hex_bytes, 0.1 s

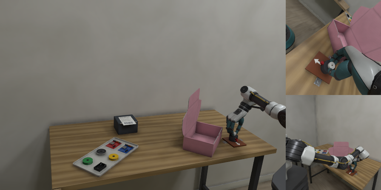R 551 654 1343, 0 100 0, -91 0 -42, 19, tips 15 30 124, 23 65 125, 6 64 124, -10 40 65, -21 39 59. Base. Camera 1510, 1 32 95, 100 -4 0

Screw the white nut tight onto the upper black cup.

8008008008067F7934F868008008007FD7EE7FE8008008008008007EF8047F97E8800800800
